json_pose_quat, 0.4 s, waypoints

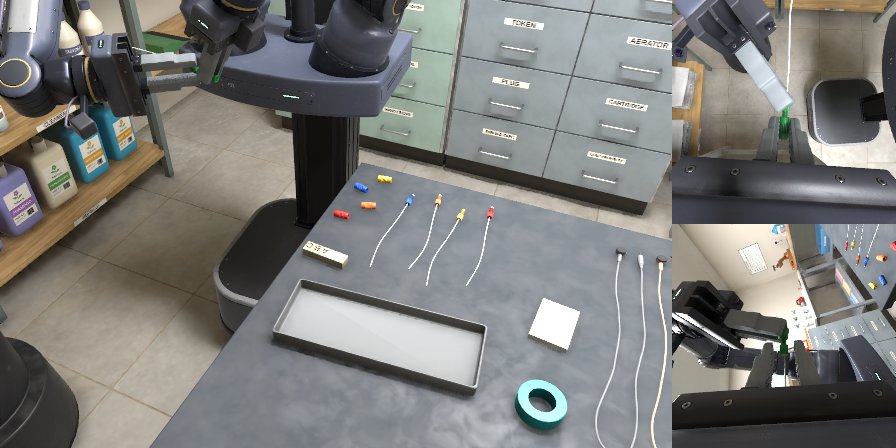R 474 42 1045, -52 85 2, -20 -10 -97, 23. L 474 77 1051, -6 -47 -88, -99 13 0, 11. Camera 1110 507 1399, -71 -27 -65, -35 94 0
{"right": {"position": [0.474, 0.042, 1.045], "rotation": [0.662, -0.690, -0.113, 0.272], "gripper": 0.023}, "left": {"position": [0.474, 0.077, 1.051], "rotation": [0.184, 0.638, -0.730, 0.162], "gripper": 0.011}}

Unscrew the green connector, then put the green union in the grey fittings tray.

{"right": {"rotation": [0.655, -0.699, -0.113, 0.265], "gripper": 0.000}, "left": {"position": [0.474, 0.078, 1.051], "rotation": [0.186, 0.637, -0.730, 0.165], "gripper": 0.000}}
